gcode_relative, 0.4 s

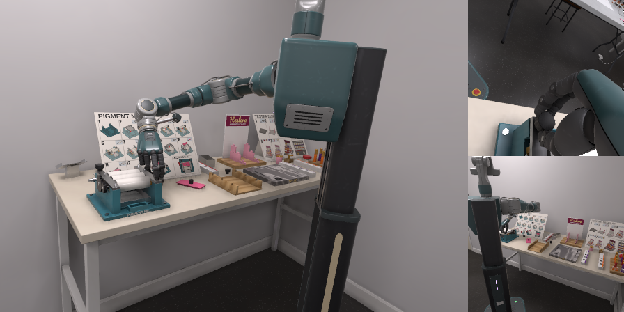R 451 -83 917, -12 -1 -99, -43 90 5, 14, tips 7 34 123, 25 60 124, 7 66 125, -10 42 57, -22 41 51. Base. Camera 128 768 1213, 9 -97 -24, -99 -12 9

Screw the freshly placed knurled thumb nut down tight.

G91 G1 X0.3 Y0.3 Z-0.1 A-0.3 B-0.2 C-2.6 S0.5
M100 (thumb) 4.3 0.7 -1.3
M100 (ring) 0.3 0.9 -1.0
M100 (base) 0.0 0.1 0.0
